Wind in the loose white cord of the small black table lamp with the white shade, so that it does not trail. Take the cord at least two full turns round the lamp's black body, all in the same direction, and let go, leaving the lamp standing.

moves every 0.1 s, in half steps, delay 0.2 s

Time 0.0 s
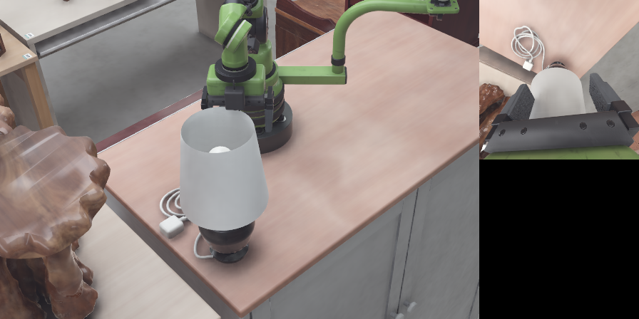C541 R492687488500600500600500492094

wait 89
R502484506500516500500
R504466514501534502476
R506442517501560502500
R506424517501580502460
R505414511502598503474
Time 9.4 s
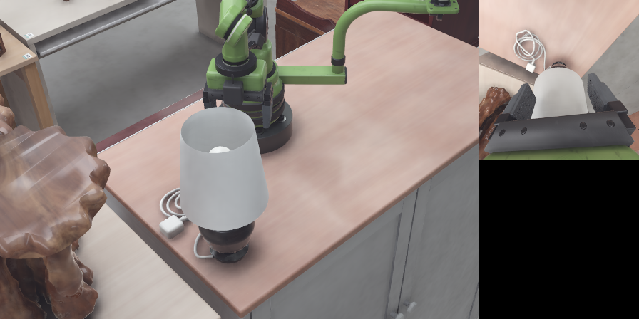C541 R493682489499600500597501476070

R502412506502612503500
R501424494502622503500
R501440483504626502500
R501460468504626502500
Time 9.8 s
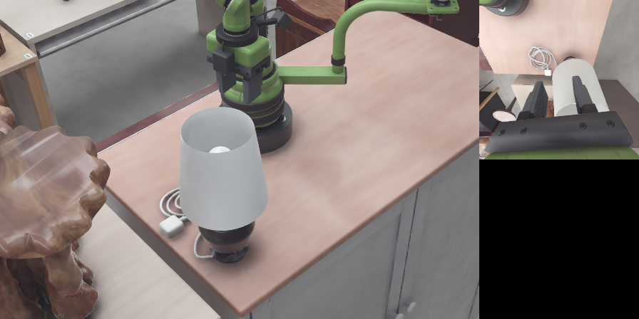C541 R493670491498600502573502432044

R500478460506626501500
R501492454504626499500
R503500450504626499500
R507504445504626499500
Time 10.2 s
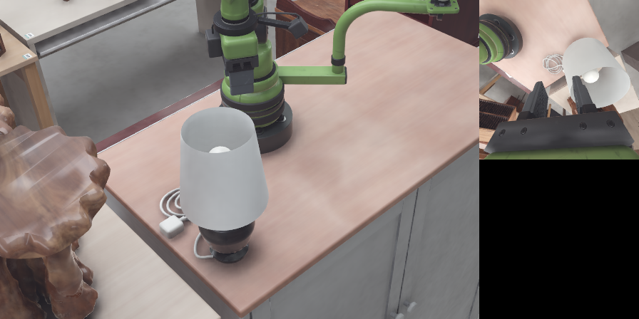C541 R494663486500600505510505401044

R508506442503626498500
R510506441503626498500
R510506441502626496500
R511504443502626496500
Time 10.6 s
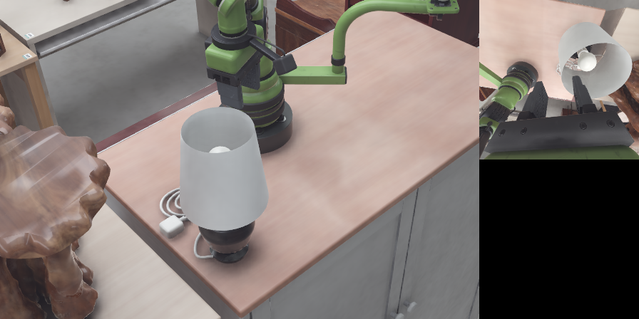C541 R495664477505600506442508419044

R509502449501624497500
R508500454501618497500
R508500461499606496500
R505500468499586496500
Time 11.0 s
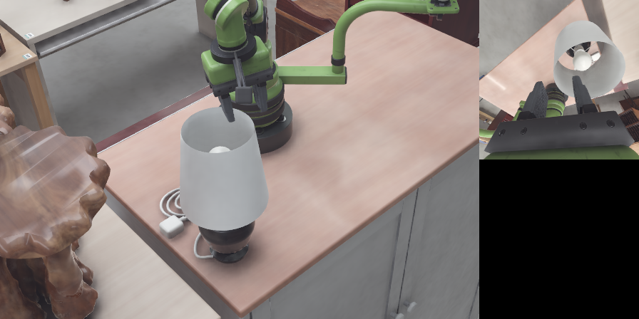C541 R496664467510599502402510485044

R505500475498566497500
R502500484499542498500
R502500492
hold
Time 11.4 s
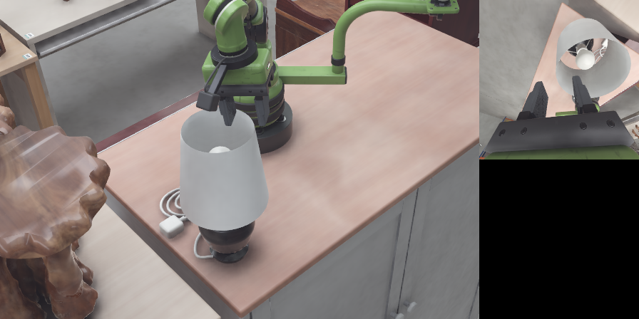C541 R497664463512599497404512525044

hold
hold
hold
hold
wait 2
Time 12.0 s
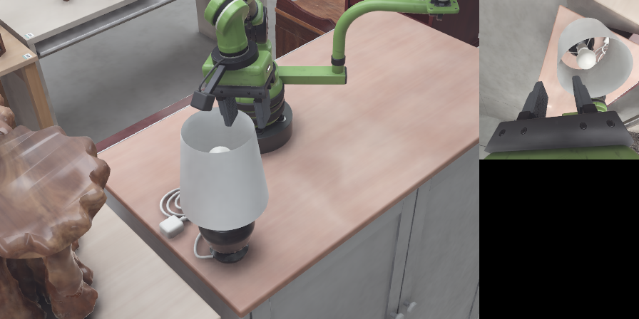C541 R497664462512599496405512530044

hold
R503510498
R508522497
R508538497
R508548497
R508556497
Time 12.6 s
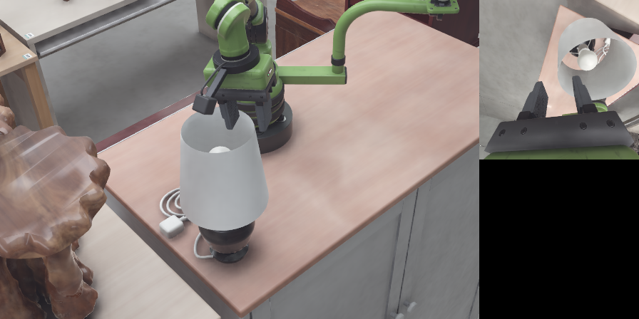C541 R498667462511599496405512530044

R508556497500500500494
R506550498
R504540499500500500494
R503526501500500500494
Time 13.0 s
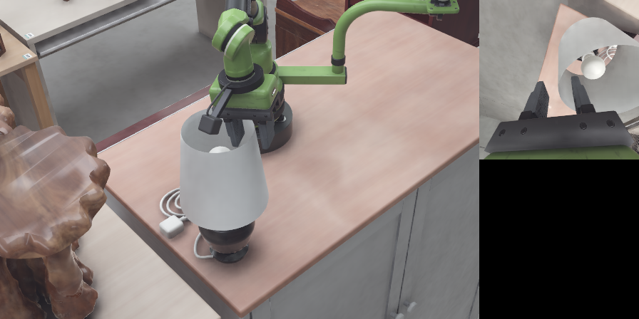C541 R499675461511599497405512530038

R501512502500500500496
R500504500
R500500500500500500494
hold
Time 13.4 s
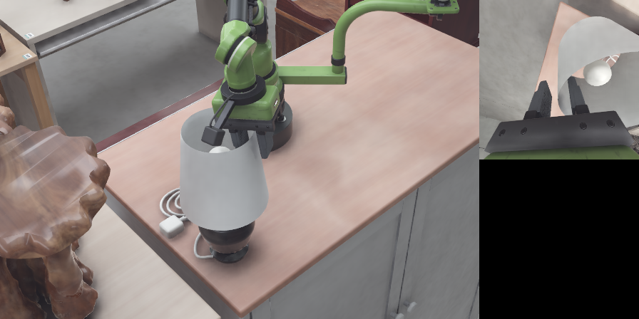C541 R500679461511599497405512530030

R500500500500500500494
hold
R500500500500500500494
hold
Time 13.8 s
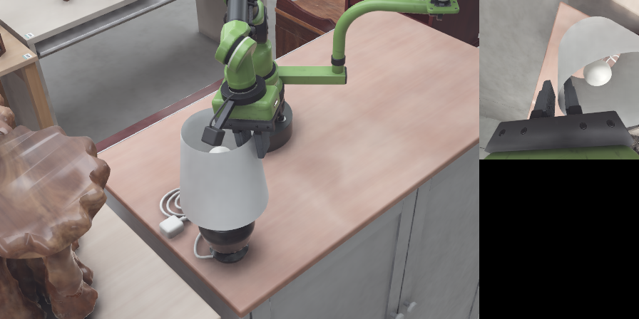C541 R500679461511599497405512530018

R500500500500500500496
hold
R500500500500500500497
hold
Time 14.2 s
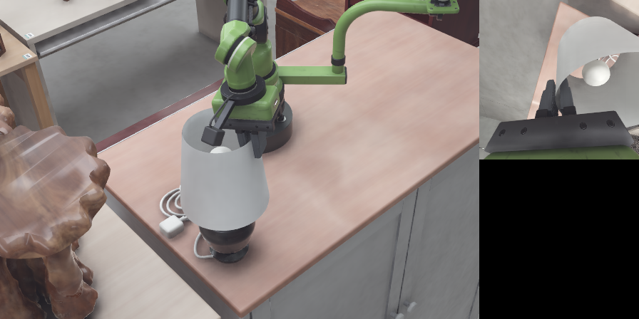C541 R500680461511599497405512530008

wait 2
R503500505499486498500
R504500514499470498500
R506500527500448500500
R503500538500430500500
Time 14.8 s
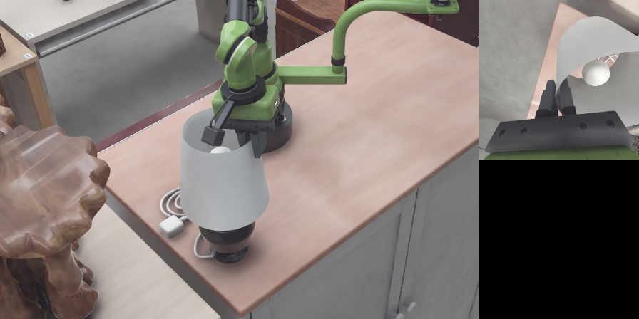C541 R500680461511599497405511529008

R497500550500410500500
R488502555501394502500
R479500556500380500500
R468500557501374502500
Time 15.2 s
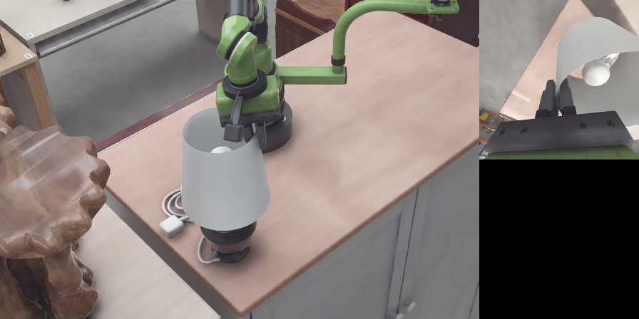C541 R500679467512599501401512494008

R458500553501374502500
R448500545499372503500
R442500535501372502500
R434500524499372503500
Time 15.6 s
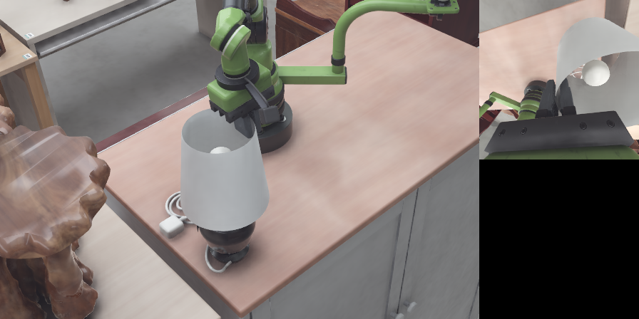C541 R496680476509599508428512432008

R433500510499372503500
R431500500499372503500
R434500486499372503500
R436500475499372503500
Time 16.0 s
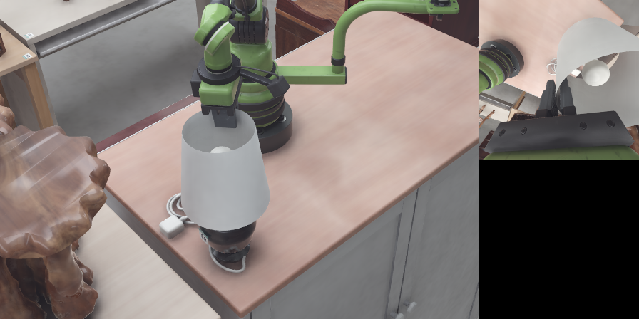C541 R486679481502599512491512401008

R443500463498372501500
R449500454498372501500
R460500445498372501500
R468500440497372502500
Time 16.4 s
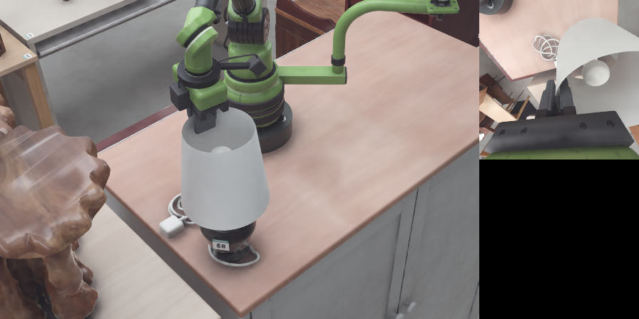C541 R476679478494599510560512421008

R481500434498372501500
R491500432497372499500
R505500430497372499500
R519500433497372499500
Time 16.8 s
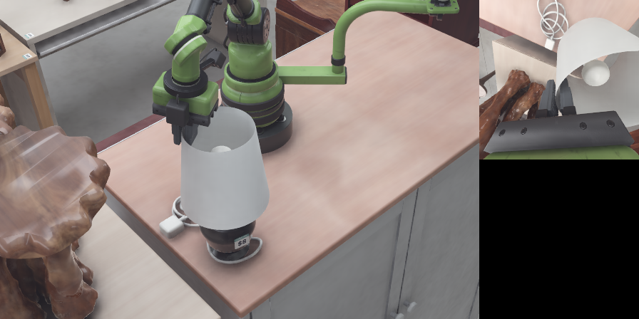C541 R470679469489599503597512481008

R531500437497372499500
R539500443497372499500
R549500451499372498500
R556500461499372498500
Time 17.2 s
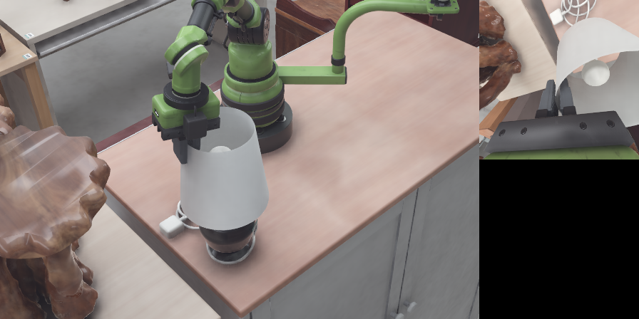C541 R472680458489599495585512551008

R562500471499372498500
R566500484498372497500
R567500497498374497500
R565500508501378497500
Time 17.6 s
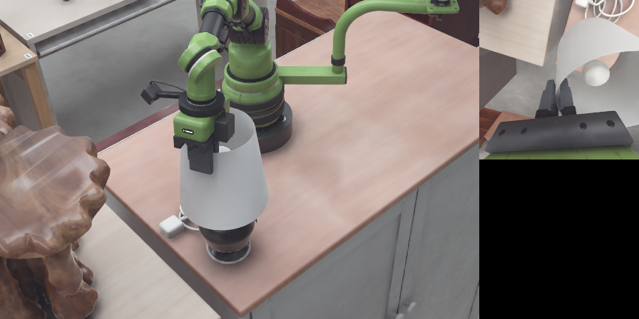C541 R480680451495599490529511595008

R558500515501390497500
R548500519501404497500
R536500519501422497500
R526500519501442497500
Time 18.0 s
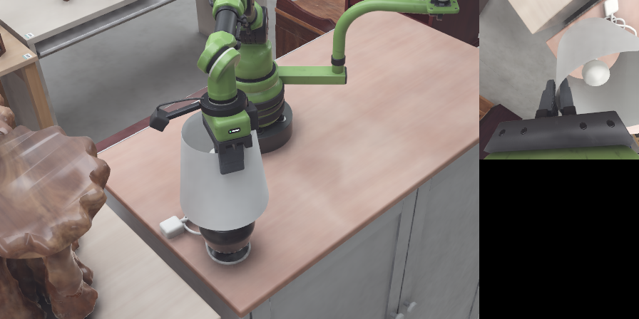C541 R492680452504599490455511589008

R515500512501464497500
hold
hold
hold
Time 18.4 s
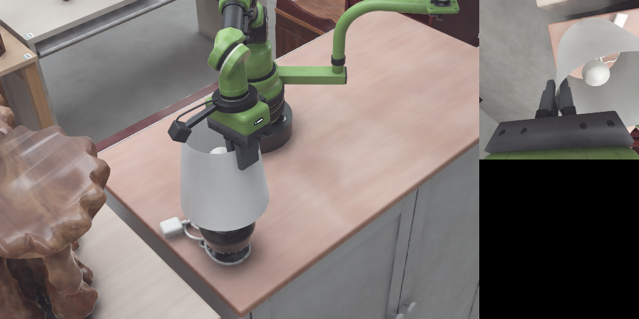C541 R496680455508599491431511572008

hold
hold
hold
hold
hold
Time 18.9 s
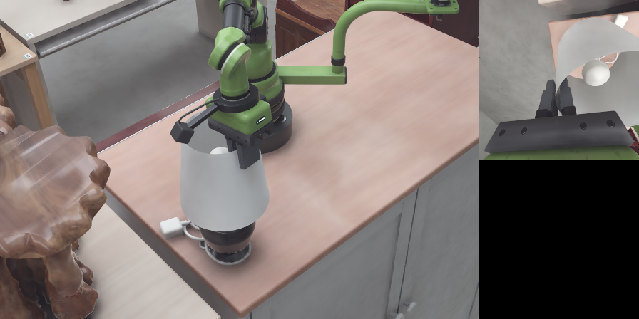C541 R496680455508599492429511570008

hold
hold
hold
hold
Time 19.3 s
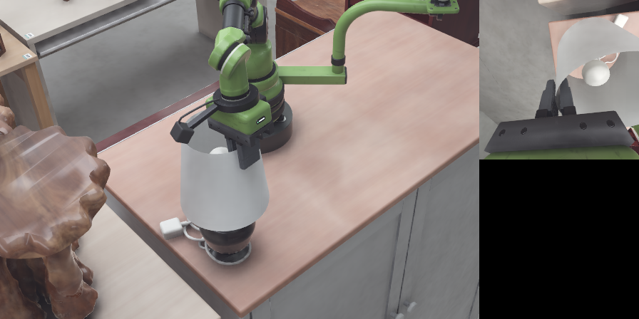C541 R496680455508599492429511570008

hold
hold
hold
hold
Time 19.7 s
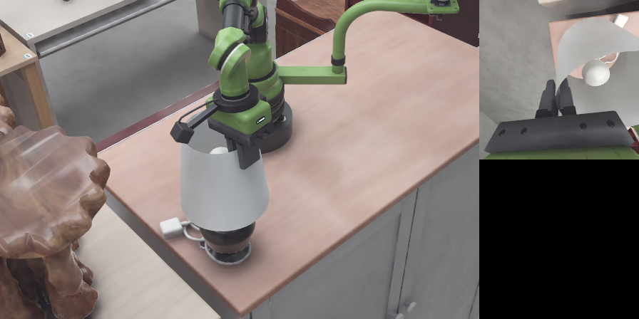C541 R496680455508599492429511570008

hold
hold
hold
hold
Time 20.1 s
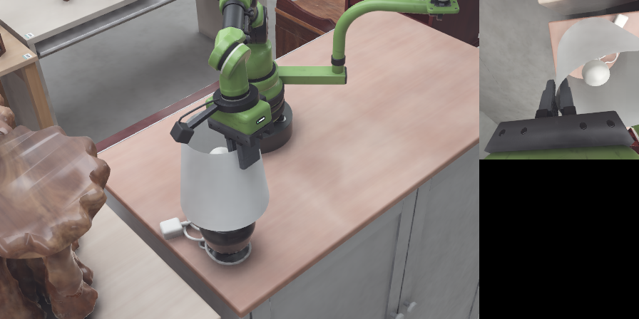C541 R496680455508599492429511570008

hold
hold
hold
hold
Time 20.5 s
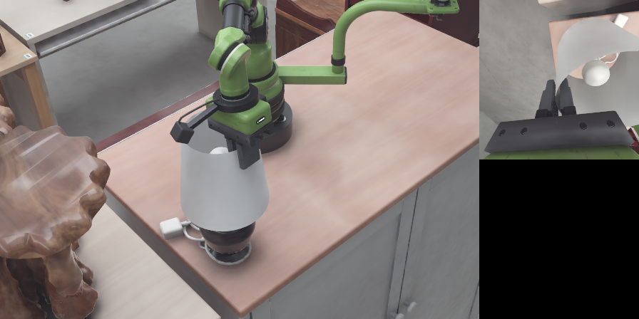C541 R496680455508599492429511570008

hold
hold
hold
hold
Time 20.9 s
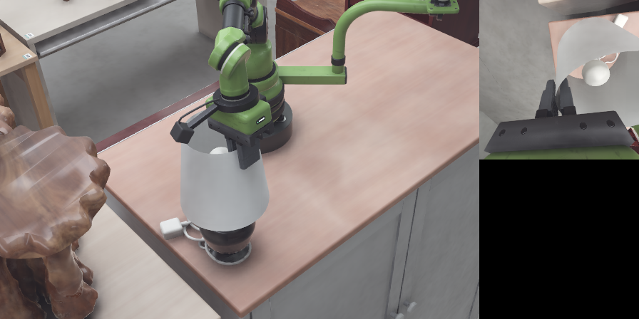C541 R496680455508599492429511570008

hold
hold
hold
R501500502499498498520
